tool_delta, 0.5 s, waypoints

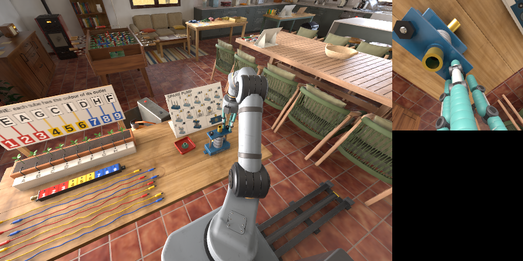R 190 633 676, 0 100 0, -41 0 91, 33. Camera 806, 0 70 71, 100 0 0

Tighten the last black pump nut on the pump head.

R500500500500500511489
